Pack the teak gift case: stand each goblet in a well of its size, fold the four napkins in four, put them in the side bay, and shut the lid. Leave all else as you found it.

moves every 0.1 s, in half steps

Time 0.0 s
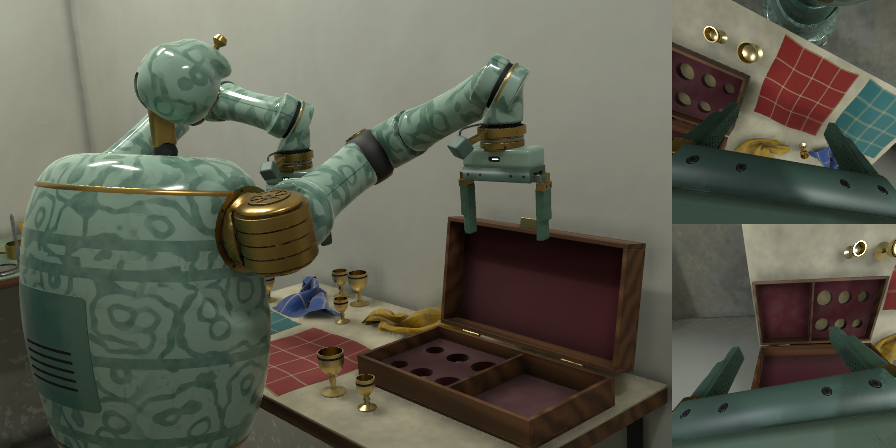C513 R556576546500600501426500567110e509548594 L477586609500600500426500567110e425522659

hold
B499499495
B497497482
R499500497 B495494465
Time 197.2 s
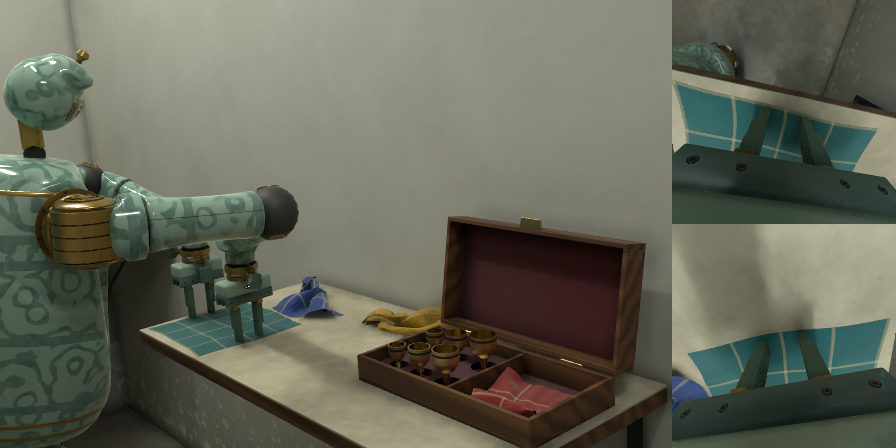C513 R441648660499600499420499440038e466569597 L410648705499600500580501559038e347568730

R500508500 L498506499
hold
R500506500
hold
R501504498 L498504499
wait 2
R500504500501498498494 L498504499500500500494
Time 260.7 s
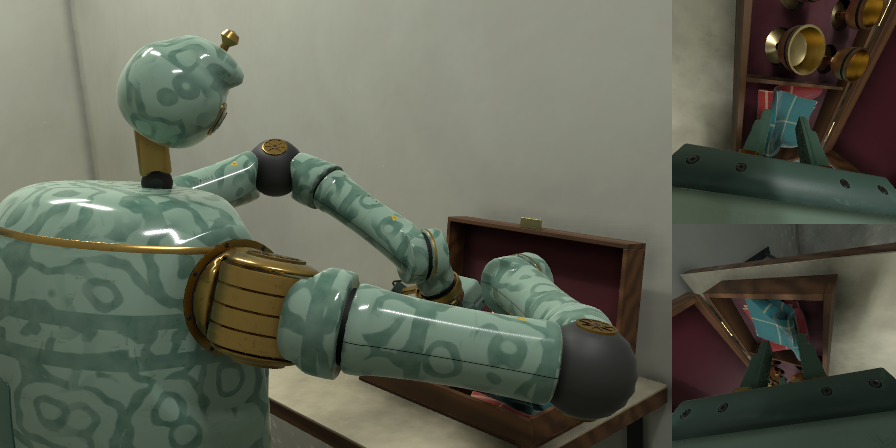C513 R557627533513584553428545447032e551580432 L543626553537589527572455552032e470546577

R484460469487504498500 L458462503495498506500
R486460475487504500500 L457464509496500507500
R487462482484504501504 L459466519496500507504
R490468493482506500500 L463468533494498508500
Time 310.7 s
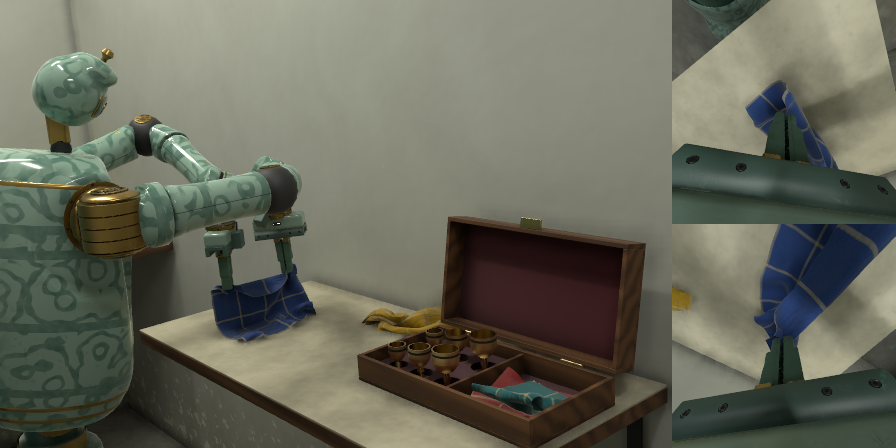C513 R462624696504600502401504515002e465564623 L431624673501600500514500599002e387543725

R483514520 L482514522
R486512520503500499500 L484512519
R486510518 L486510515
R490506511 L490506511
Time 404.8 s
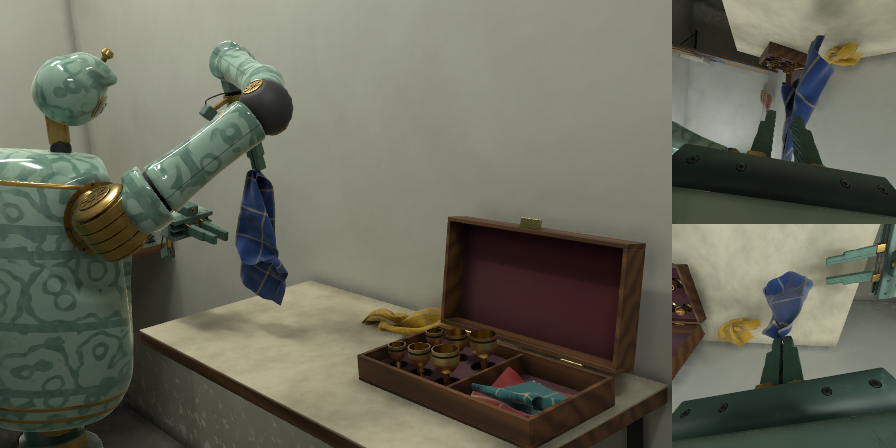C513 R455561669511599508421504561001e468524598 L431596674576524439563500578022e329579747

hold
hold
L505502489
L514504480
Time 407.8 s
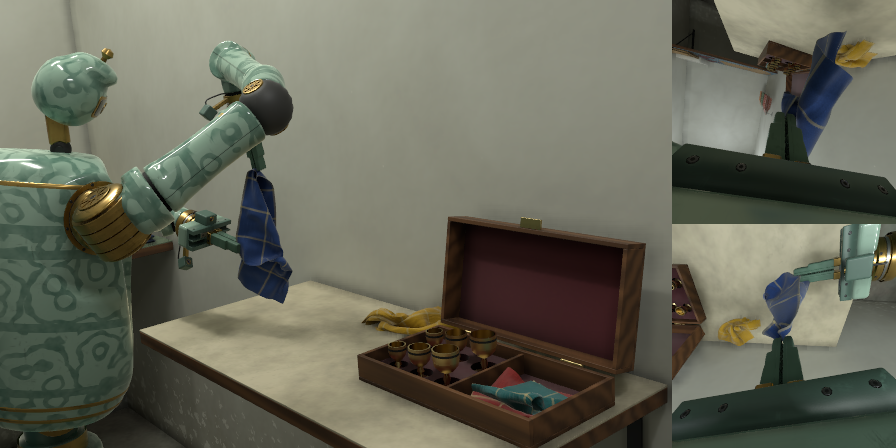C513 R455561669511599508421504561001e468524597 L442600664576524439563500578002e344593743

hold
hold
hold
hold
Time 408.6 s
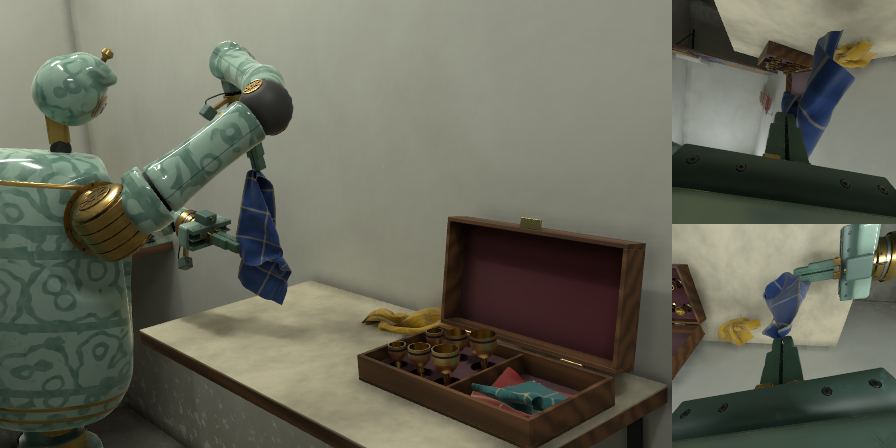C513 R455561669511599508421504561001e468524597 L442600664576524439563500578002e344593742

hold
hold
R499500497500502500500 L497498501502500501500
R500502496500504500500 L496498503504502505500
R502504492500506500500 L493498505507502508500
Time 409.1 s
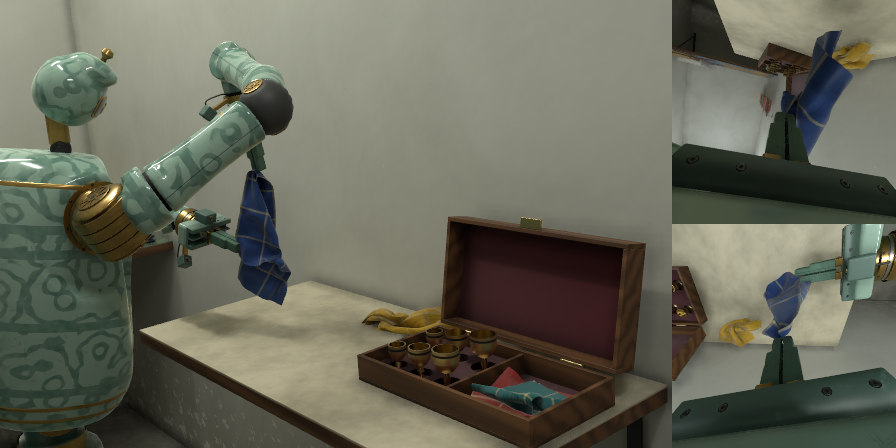C513 R455561669511599508422504563001e468524597 L442600664575527439563499577002e344591743

R502504487500508500500 L488498510511502510500
R501506485501510503500 L485496512514502512500
R502508483501512503500 L484496514517504515500
R504510484499514502500 L485498512517504515500
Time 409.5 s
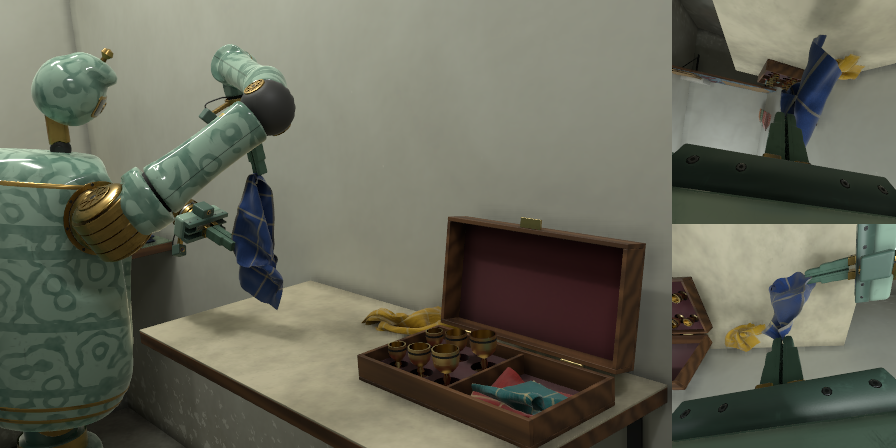C513 R456563666511599507428503569001e469524594 L439599667570540441565497576002e345583746

R504508484499514502500 L485498512517504515500
R502508483501514503500 L484496514517502515500e507450508
R502510483501514503500 L484494514517504515500
R502512483501512503500 L485494512517504515500
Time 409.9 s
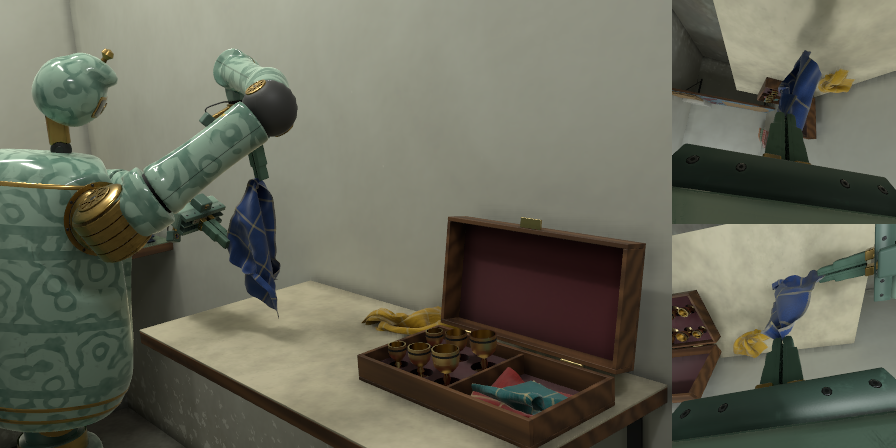C513 R456565662510599506435502576001e470524591 L435599670564554445567496574002e345573748

R501512485499512502500 L486494513517504515500
R499512484499514502500 L487494512517502515500
R499512484501514503500 L487492512517502515500
R499512484501514503500 L487490512517504515500
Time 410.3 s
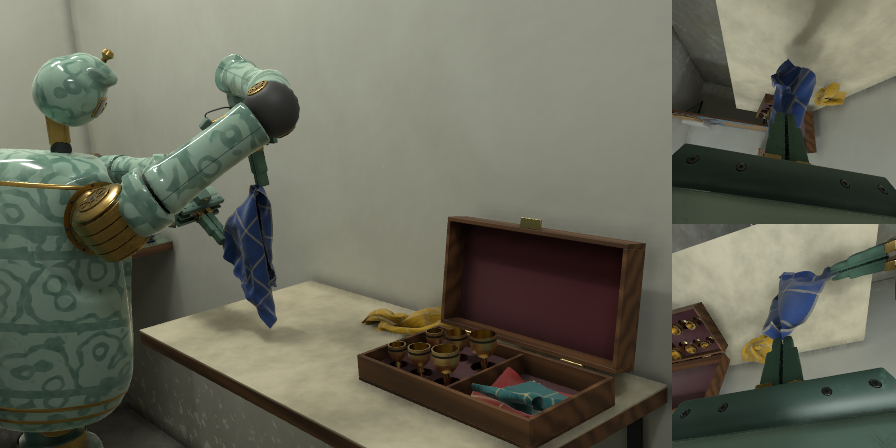C513 R457568660509600505442501581001e471525588 L433598673557566451569494572002e348565748

R498514486499512502500 L487490512516504517500
R498516486499512502500 L487490512516504517500
R498516486501514503500 L487490512517502515500
R497516485501514503500 L490490511517502515500
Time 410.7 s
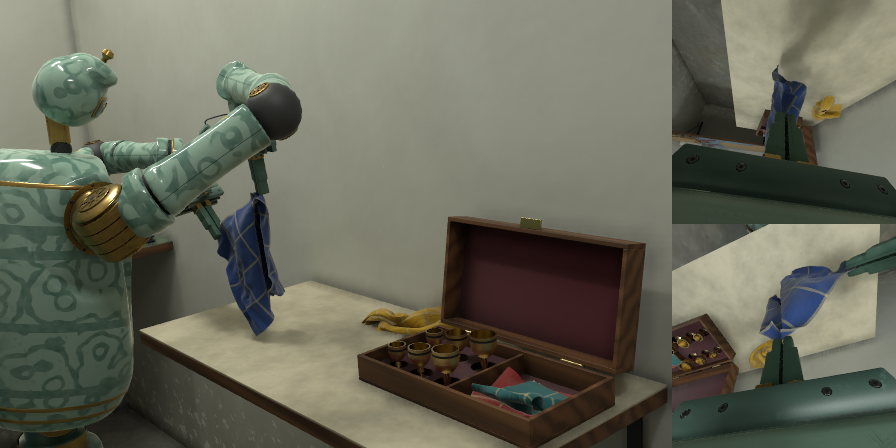C513 R456572656507600504451500587001e472525585 L430595676546579459571494570002e351557747

R496516487502514501500 L491490509517504515500
R496518487500512500500 L491488509517504515500
R496518487499512502500 L491488509517504515500
R495518488501514503500 L493486510517504515500
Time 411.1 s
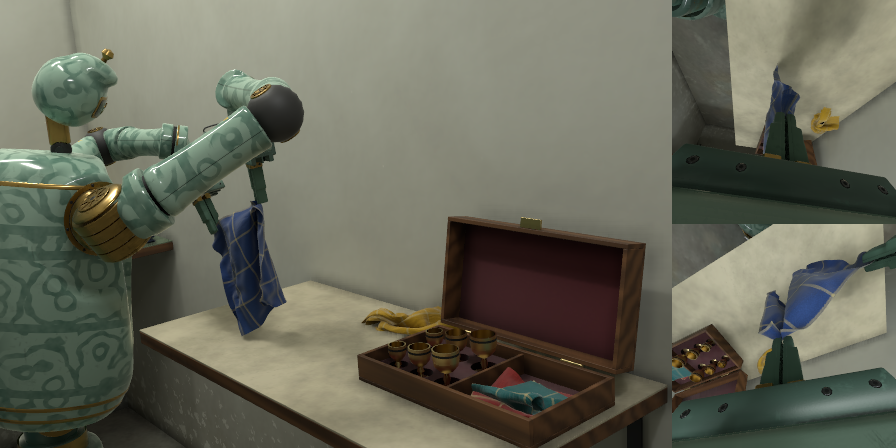C513 R456576654507600503460500591001e472526583 L428593678536588468574494567002e355549745

R494518490501514503500 L494486508517504515500
R494518490501512503500 L494486508517502515500
R492518489501512503500 L492486507517502515500
R492520489501514503500 L493486505517504515500
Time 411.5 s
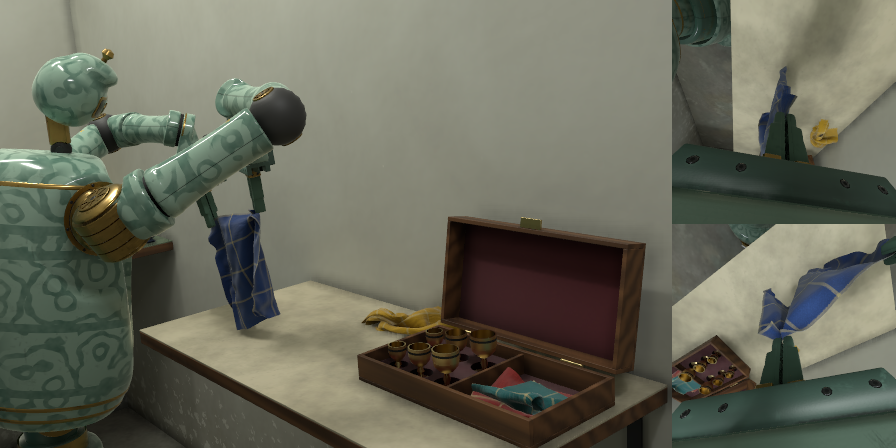C513 R454580651505600503469499595001e473527581 L427590680525595479576495565002e360541741

R491520491499514502500 L495486504517504515500
R490520493499512502500 L497486505518504514500
R490520493501512503500e505510498 L495486504518502514500
R490522493501514503500e507514499 L495484504515502514500
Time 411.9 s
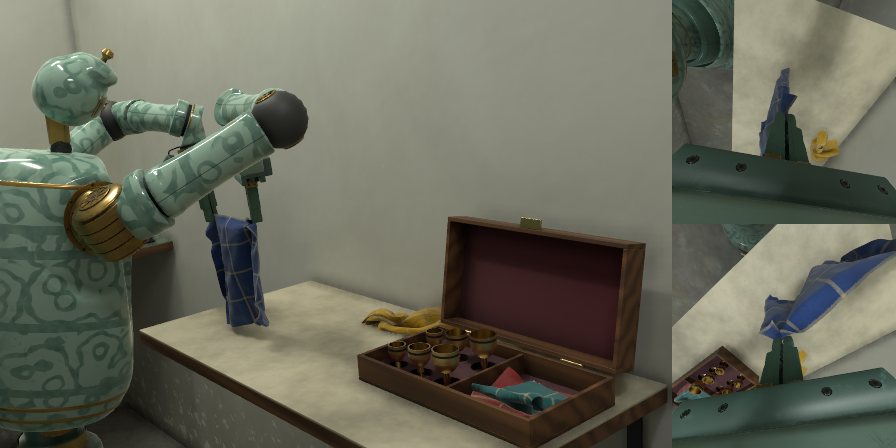C513 R453584650504600502478499598001e474528580 L426587681514599491578495562002e365533736

R490520493502514501500 L496484503515504514500
R489518495500512500500 L498488504515504514500
R491516495499510502500 L499488502514502512500
R493512496501506503500 L497490501510502507500
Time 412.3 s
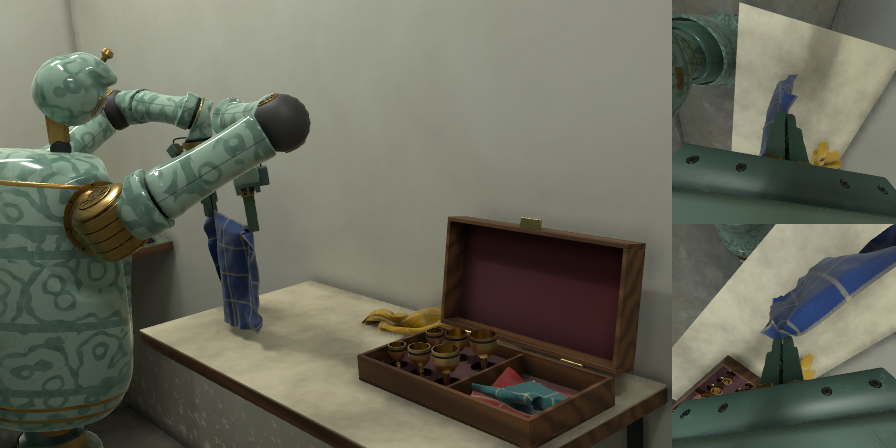C513 R451588649503600502486499599001e475530581 L426585681504600501580496560002e370527730

R496506498502504501500 L497494501504502505500
hold
R498500499 L500498500502500501500
hold
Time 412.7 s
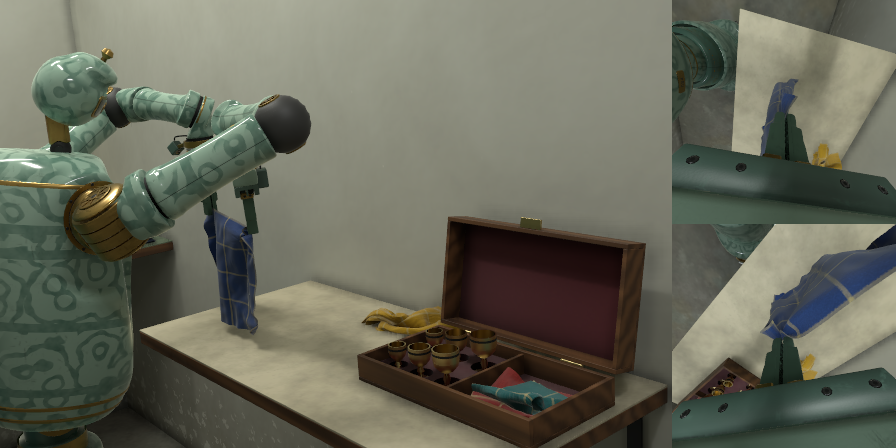C513 R450589649503600502488498599001e475530580 L426584682503600502580497560002e370526729

hold
L498500499
hold
hold
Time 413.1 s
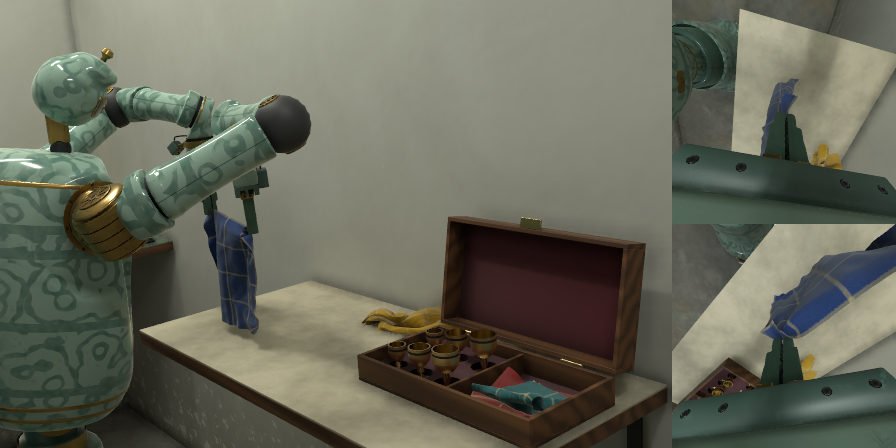C513 R450589649503600502488498599001e475530580 L426584682503600502580496560002e370525729

hold
hold
hold
hold
hold
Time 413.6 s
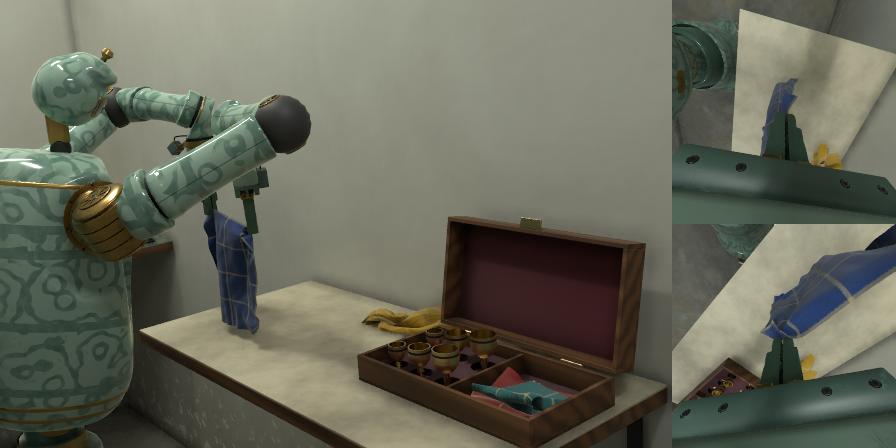C513 R450589649503600502488498599001e475530580 L426584682503600502580496560002e370525729

hold
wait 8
R501502503 L502502501
R503506504 L503506504
R505512507501502498500 L504514506501500498500
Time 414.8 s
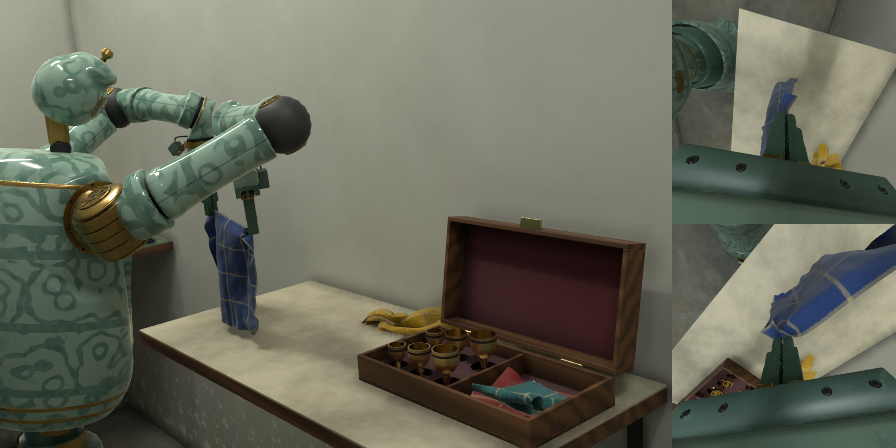C513 R451590649503600502488498599001e475531581 L426585682503600502580497560002e371526729

R506516510502502496500 L506520510502500496500
R509520513502500496500 L512522513503500495500
R512522515502500496500 L515524514
R516524517 L516524517
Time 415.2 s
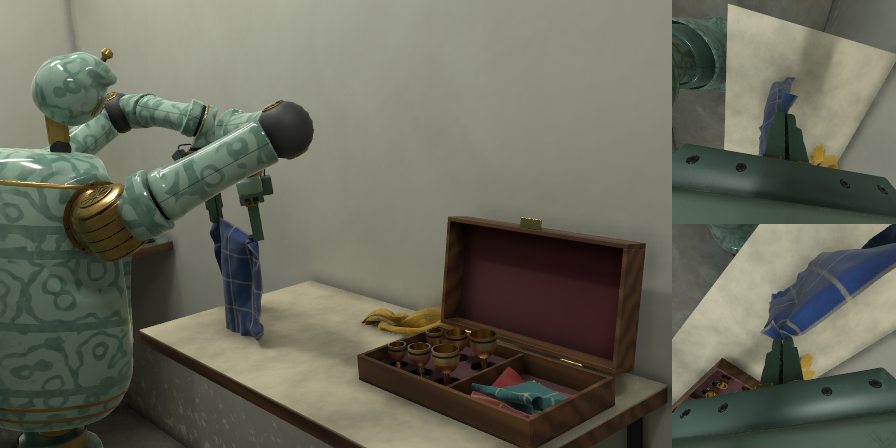C513 R453594652505600503488497599001e476533583 L429590684505600504580494560002e372529730

R518524518 L516522517
R519524516 L516522517
R519522516 L519522516
R517522515 L519522516
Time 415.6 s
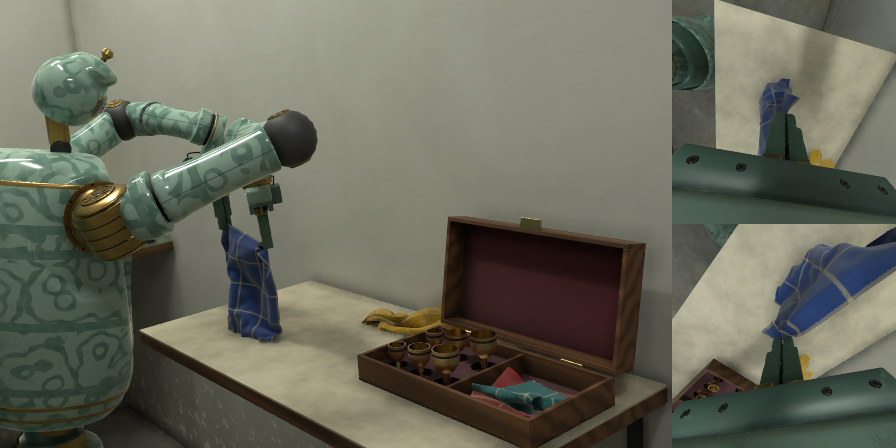C513 R457599656506600503488497599001e477537586 L432595688505600504580494560002e373534732

R516520517 L518522518
R518520518 L518522518
R520520519 L518522518
R519522516 L519522516
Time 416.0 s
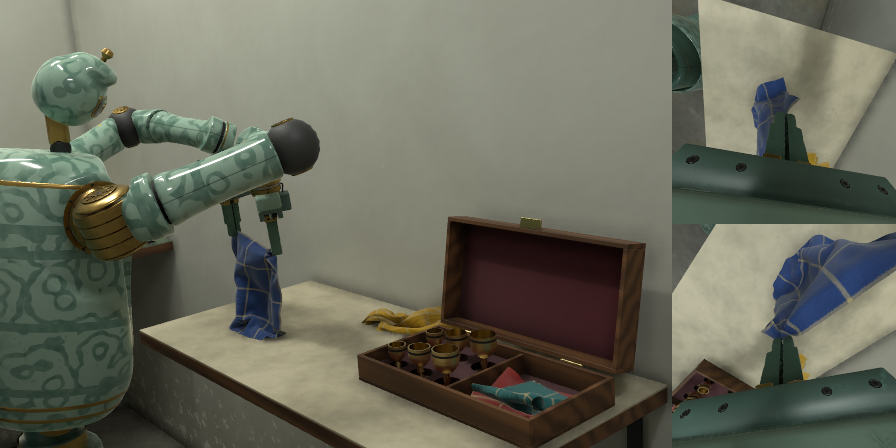C513 R461604660506600503488497599001e478541589 L436600692505600503580494560002e375538732

R519520516 L519520516
R519520516 L519520516
R519520516 L520520519
R519522516 L518520518
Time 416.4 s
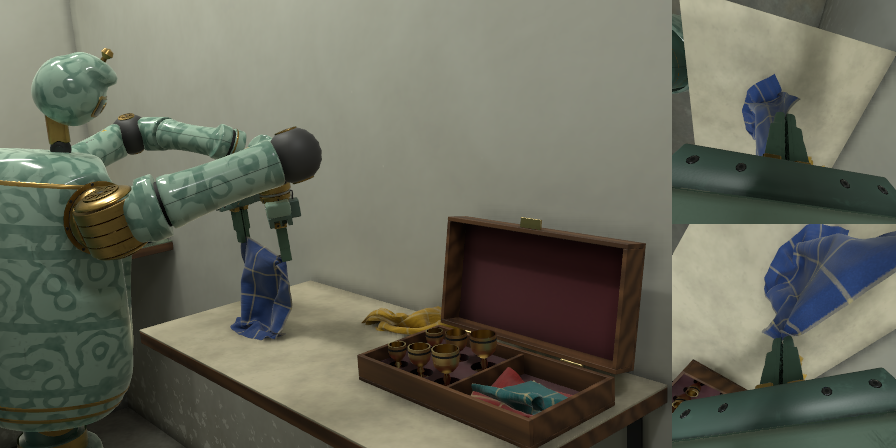C513 R465609663506600503488497599001e478545592 L441605696505600503580494560002e377542733

R520520517 L519520516
R520520519 L520520517
R518520518 L520520517
R518520518 L520520519
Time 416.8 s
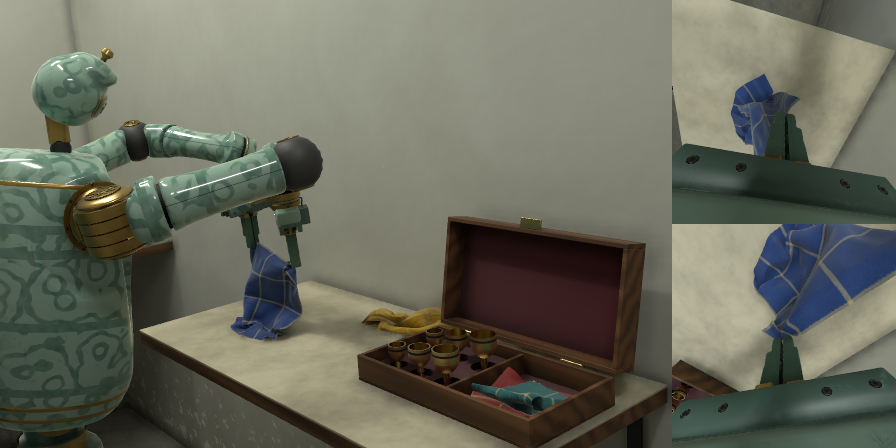C513 R469614667506600503488497599001e478549595 L445609700505600503580494560002e379547732

R520518517 L518518518
R520518517 L519518516
R520518517 L520518517
R520518517 L520520519
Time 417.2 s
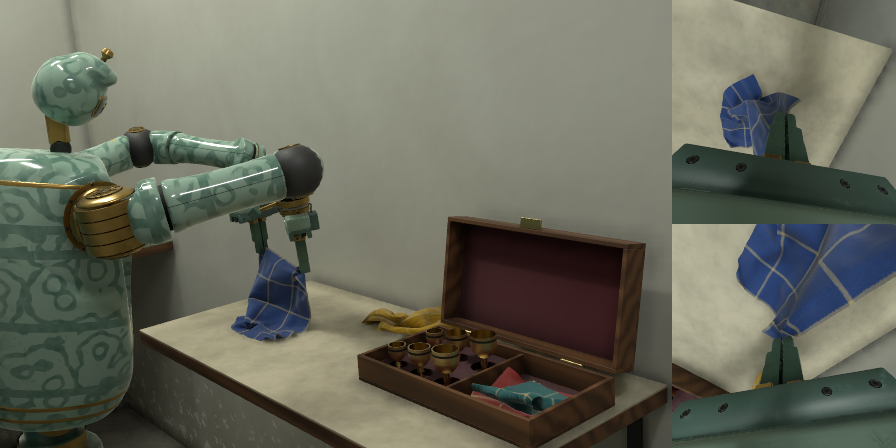C513 R474618671506600504488497599001e478553598 L449614704505600504580494560002e381550732

R520518519 L520520519
R520518519 L521518520
R520516517 L522516518
R522516518 L522516518
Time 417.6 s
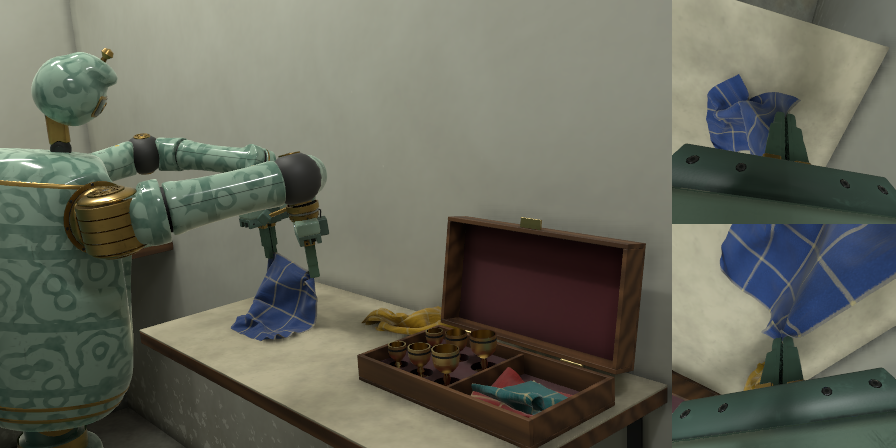C513 R479622675506600504488497599001e477556602 L454618708505600503580494560002e383554730

R522516518 L520516517
R522516518 L521516520
R521514520500500500500 L522514518
R520512517 L519512516
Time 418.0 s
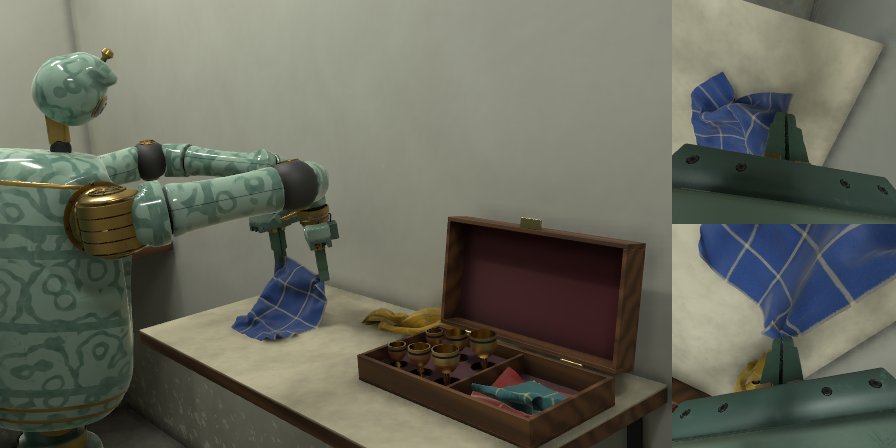C513 R484626680505600504488497599001e475560606 L459622712505600503580494560002e386558728

R516510513 L517510515
R512506508 L512506511
R506504505 L507504504
R503500504 L502500501
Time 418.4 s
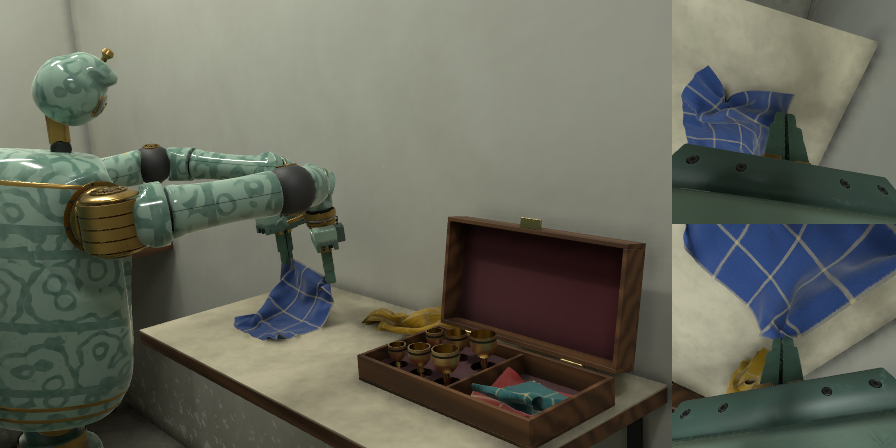C513 R486628682505600504488497599001e474562609 L462623715505600503580494560002e388560727

hold
hold
hold
R499496497 L500494500
R498490499 L498490499
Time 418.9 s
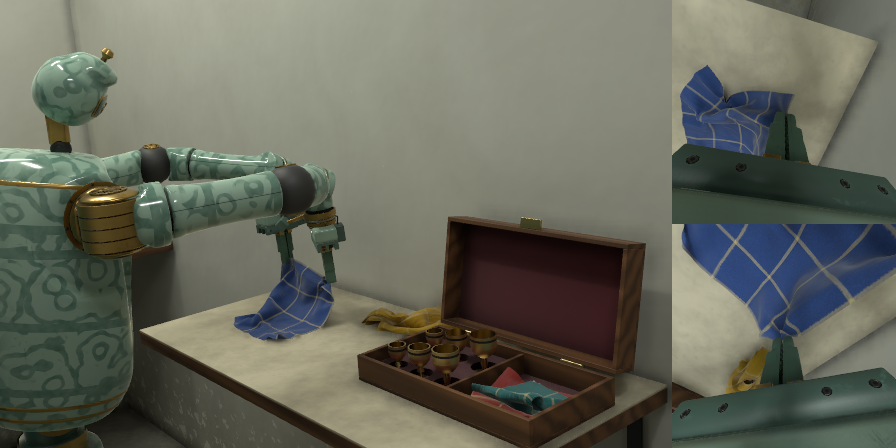C513 R487628682506600504488497599001e474562609 L462623715506600504580493560002e388560727

R498482499501500498500 L496482498503500499500
R496474498 L495474497
R496466495501500498500 L495468497501500498500
R495464497503500499500 L495464497502500496500
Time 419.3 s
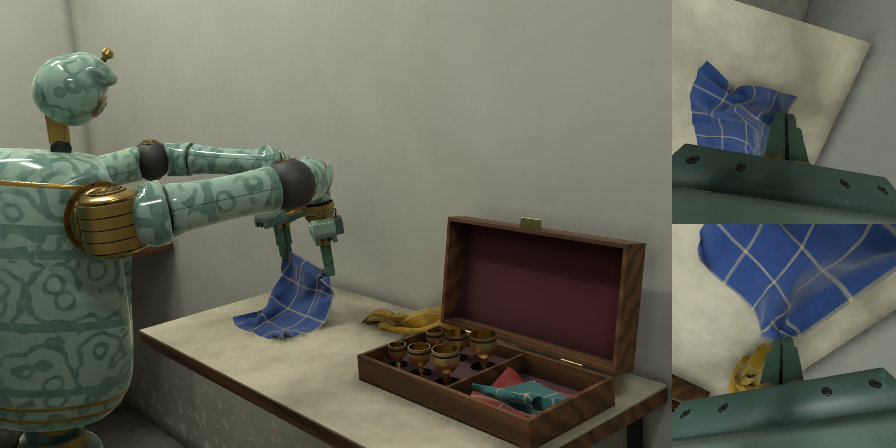C513 R486622682507600504488496599001e474559608 L461618714506600505580492560002e387557727

R495464497504500497500 L494462499
R496462495 L495462497503500499500
R496462495501500498500 L495462497501500498500
R495462497501500498500 L495462497502500496500
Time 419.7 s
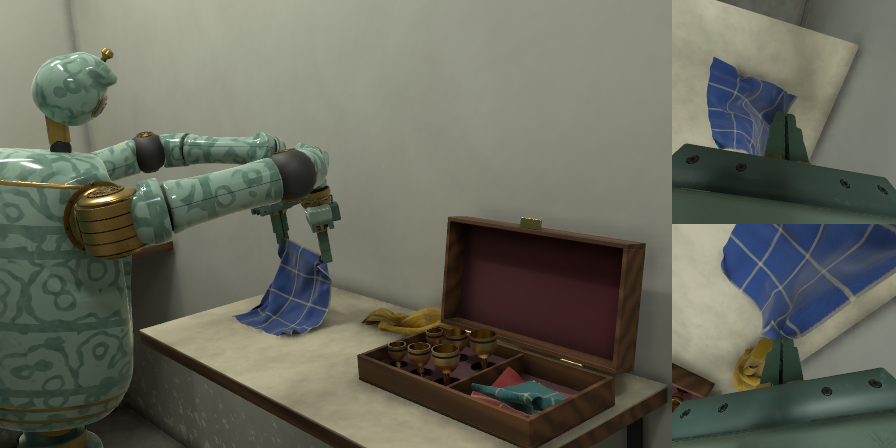C513 R485615681508599506488495599001e475554606 L460611714508599506579490560002e386552728

R495462497502500496500 L496462500e493472501
R496462498 L496462498503500499500
R498462499 L498460499
R500462500 L498462499
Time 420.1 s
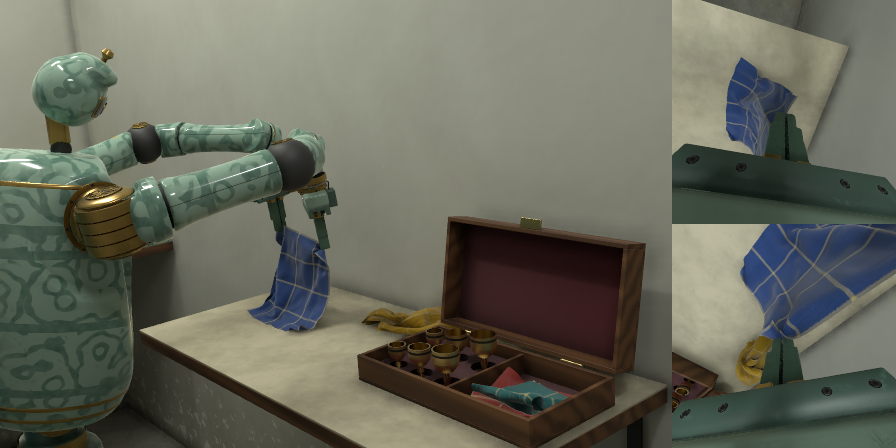C513 R485608681510599507488494599001e474550605 L460604714509599508579488560002e385547728

R500462500 L499462502
R502462501 L502462501
R502462501 L502462501
R502462501 L502462501
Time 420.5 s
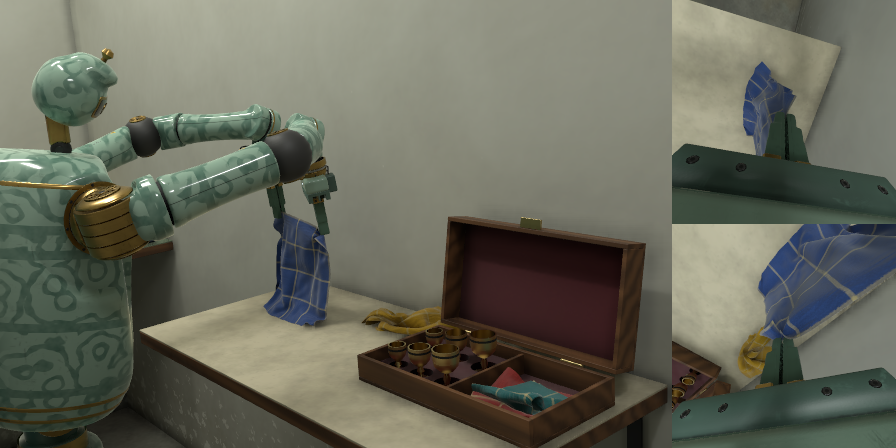C513 R485599681509599507488494599001e473546605 L460595714509599508579488560002e385543727

R502462501 L502462501
R502464501 L502462501
R502466501 L502464501
R502470501 L502470501
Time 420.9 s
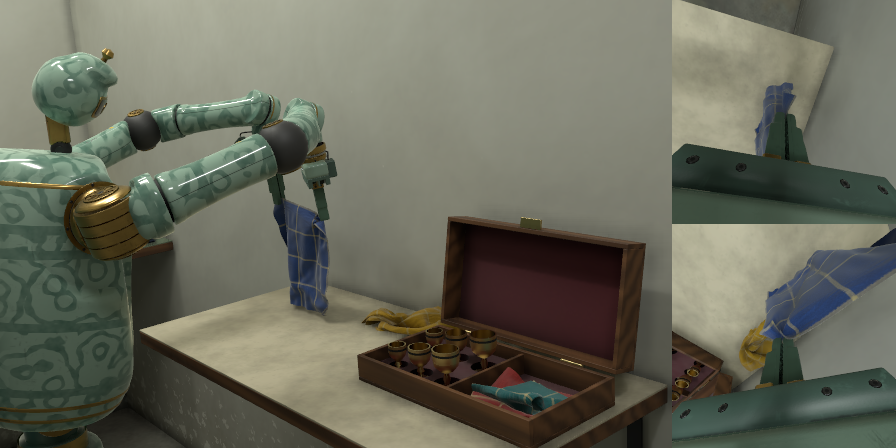C513 R486591682509599507488494599001e472542606 L461587715509599508579488560002e385539725

R500478500 L500480500
R500486500 L500486500
hold
hold
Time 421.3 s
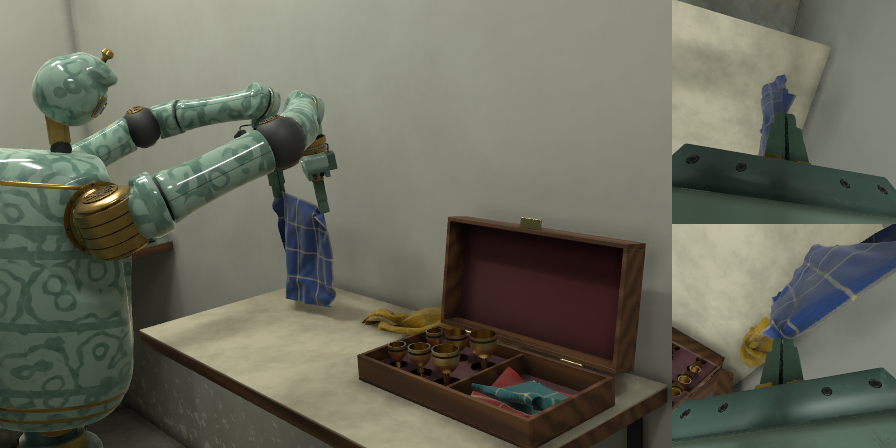C513 R486588682509599507488494599001e471540606 L461584715509599508579488560002e385538724

hold
hold
hold
hold
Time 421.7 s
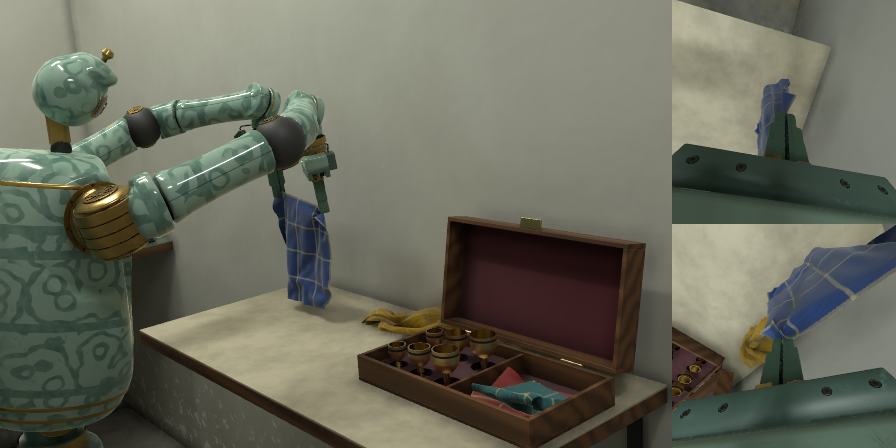C513 R486588682509599507487494599001e471540606 L461584715509599508579488560002e385538724

hold
hold
hold
hold
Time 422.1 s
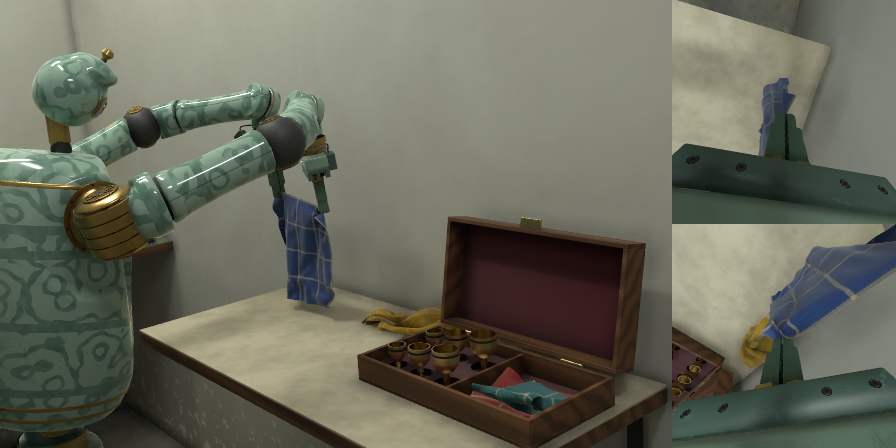C513 R486588682509599507487494599001e471540606 L461584715509599508579488560002e385538724

hold
hold
hold
hold
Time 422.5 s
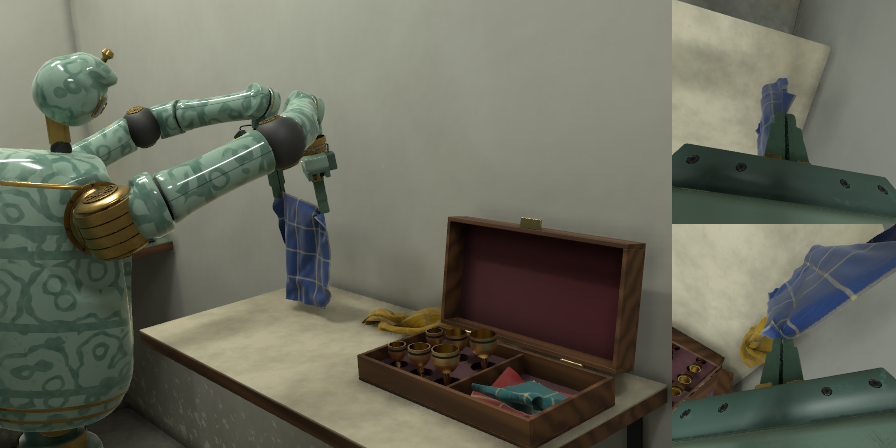C513 R486588682509599507487494599001e471540606 L461584715509599508579488560002e385538724

hold
hold
hold
hold
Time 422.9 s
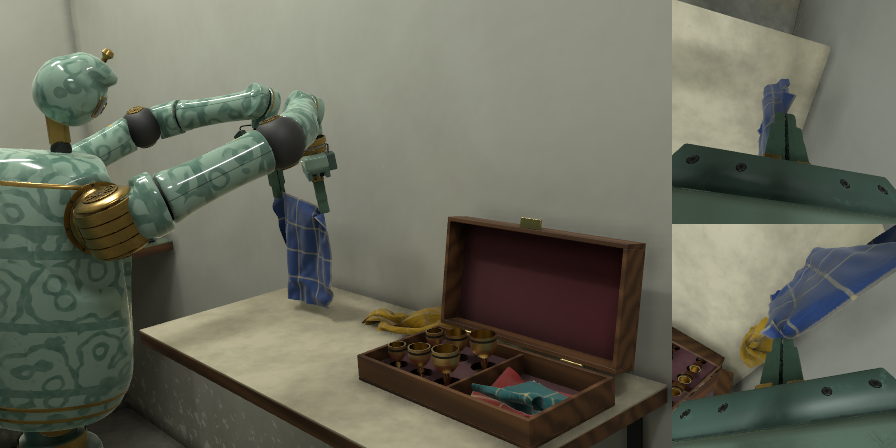C513 R486588682509599507487494599001e471540606 L461584715509599508579488560002e385538724

hold
hold
hold
hold
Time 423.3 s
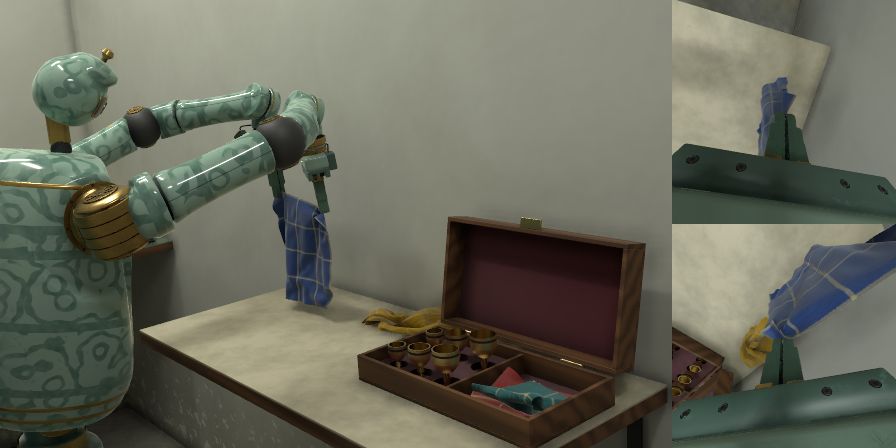C513 R486588682509599507487494599001e471540606 L461584715509599508579488560002e385538724

hold
hold
hold
hold
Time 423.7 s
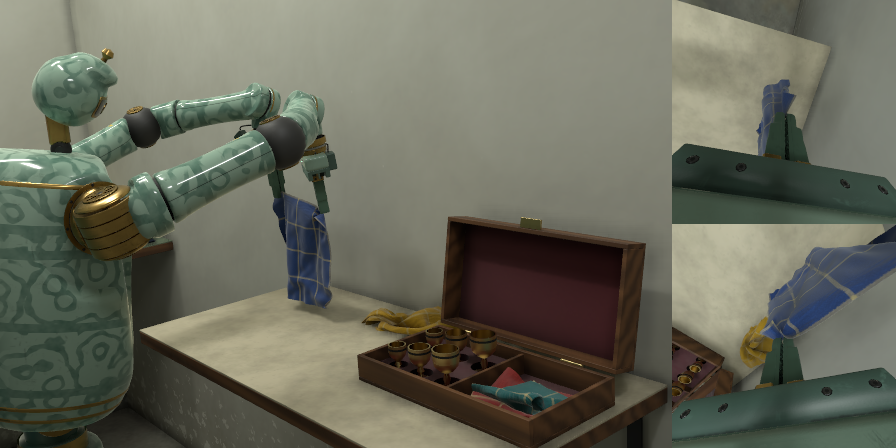C513 R486588682509599507487494599001e471540606 L461584715509599508579488560002e385538724

hold
hold
hold
hold
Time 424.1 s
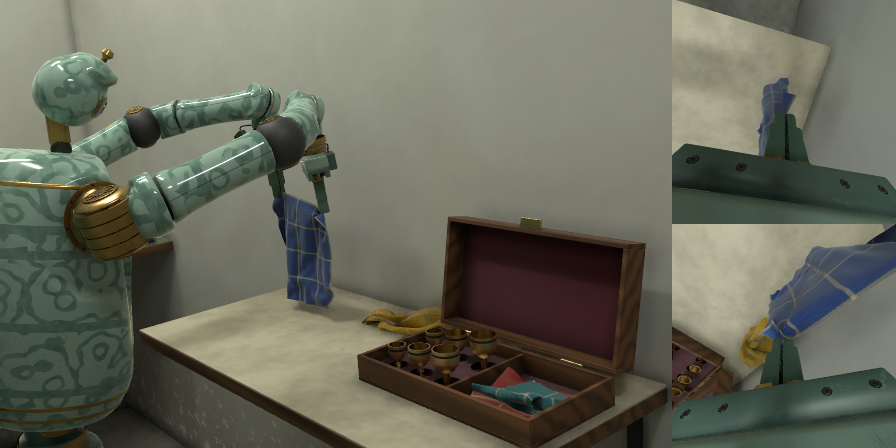C513 R486588682509599507487494599001e471540606 L461584715509599508579488560002e385538724

hold
hold
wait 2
R496500498 L496502498
R495504497 L495506497
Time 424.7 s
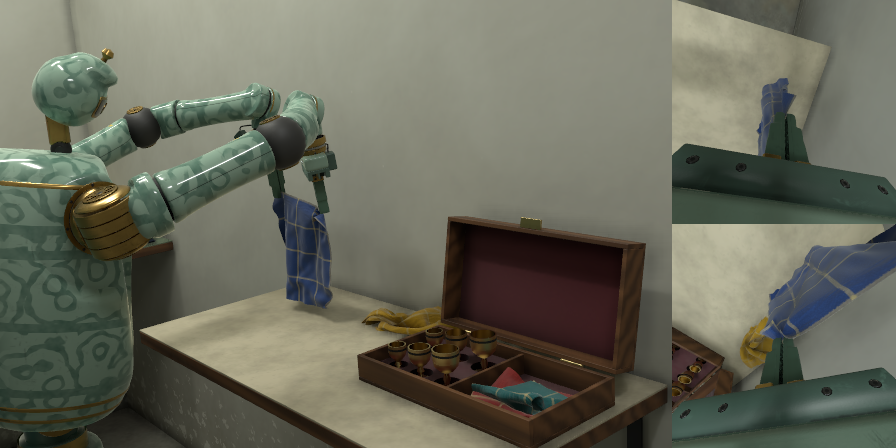C513 R486589682509599507487494599001e471540606 L461584715509599508579488560002e385538724

R492512494 L492512494499502497500
R488518492 L488516492
R485522490 L485522490
R483524489 L483524489
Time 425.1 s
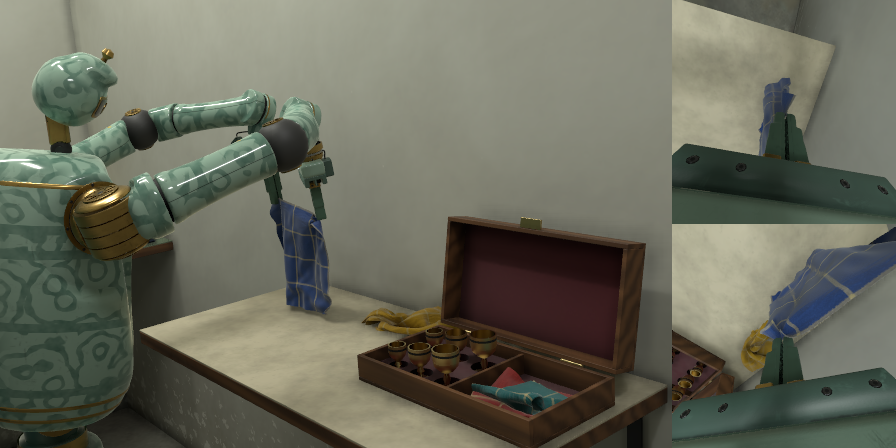C513 R484592681510599507488494599001e473542604 L459587714511599507579487559002e383539727

R482526486 L482526486499500502500
R480524486 L480524486
R479522485499500502500 L479524485499500502500
R477522484 L479522485
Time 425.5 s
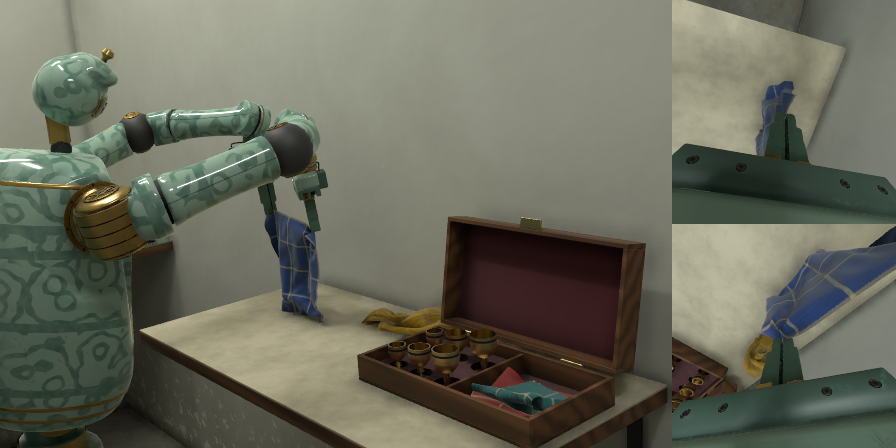C513 R480598677509599507488494599001e474543601 L455594711510599507579488560002e381541729

R479522485499500502500 L479522485499500502500
R480522483499502502500 L478522482
R479522485 L478522482497500501500
R477522484499500502500 L477522484
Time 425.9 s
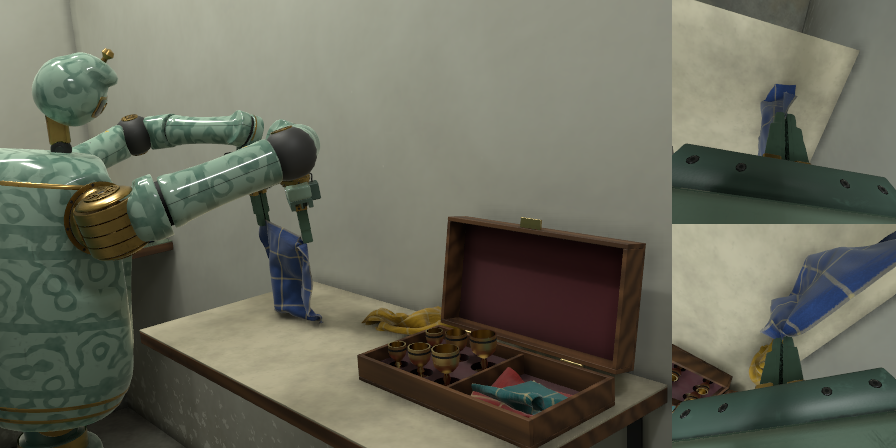C513 R476603674508599506488495599001e476545599 L451599707509599506579489560002e379543731

R477522484 L477522484498502504500
R477522484499500502500 L477522484
R478522482498500504500 L478520482499500502500
R478520482 L477520484499500502500
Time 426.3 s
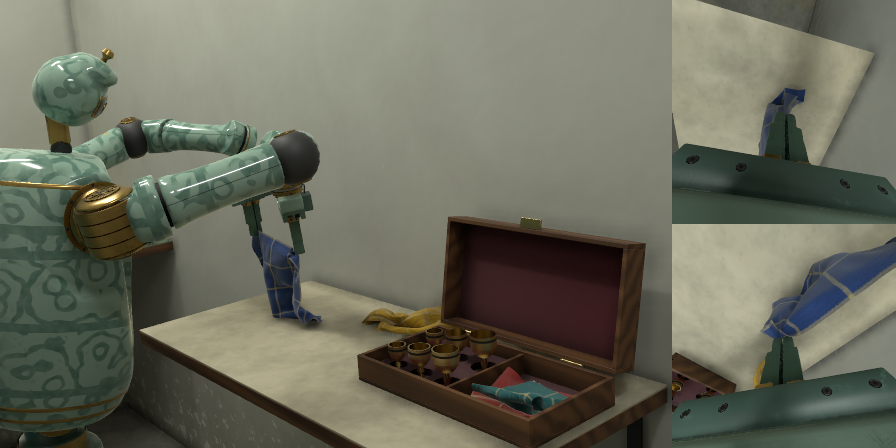C513 R471608671507600505488495599001e477546596 L446603704507600505580491560002e377544733

R477520484497500501500 L477520484e493502505
R477520484497500501500 L477520484497500501500e493502505
R477520484498500504500 L477520484496500503500
R477520484 L478522482
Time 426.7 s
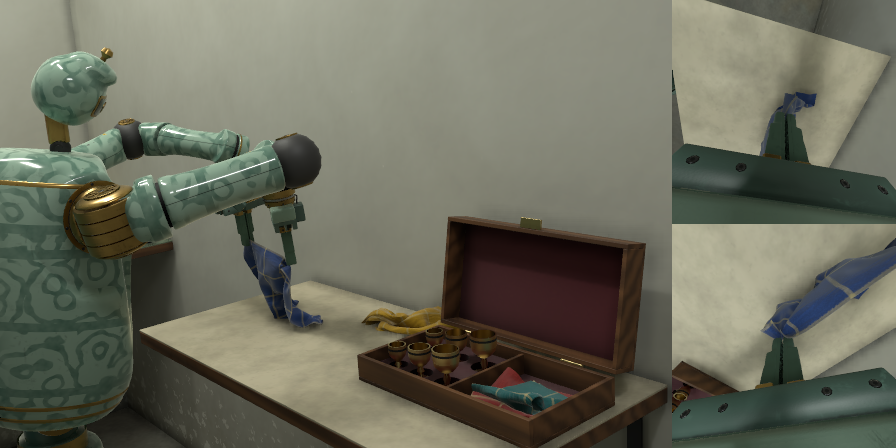C513 R466612667506600504488497599001e478548595 L441608700506600504580493560002e375545734

R477520484499500502500 L478520482
R478520482499500502500 L478520482499500502500
R476520481498500504500 L475518483498500504500
R475520483 L475518483
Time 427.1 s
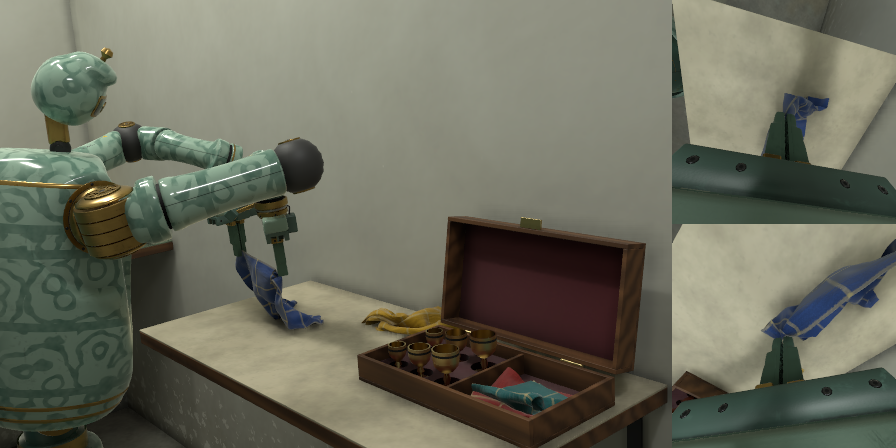C513 R461617663504600503488497599001e479549593 L436612697504600503580495560002e375547735

R475518483499500502500 L477520484498500504500
R475518483498500504500 L478520482
R476518481 L476518481
R476518481e504516497 L474518480497502501500
